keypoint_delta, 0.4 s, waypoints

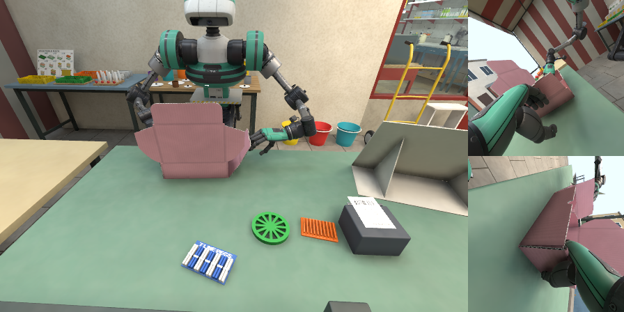R -271 497 731, -8 80 -60, 100 4 -8, 4, tips 10 42 124, 21 60 124, 4 61 124, -12 62 121, -27 64 109. L 95 444 760, -53 85 -1, 85 53 4, 46, tips 16 -18 124, 21 -79 126, 4 -80 125, -12 -81 121, -27 -83 109. Base. Camera 1297, 0 53 85, 100 -1 0

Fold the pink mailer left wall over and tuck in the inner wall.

R500512500506502501497502503t508525489i499492498m500497499r500497499l500500500 L438510499474492498476471498t499505500i500499500m500499500r500500500l500500500 B500500500
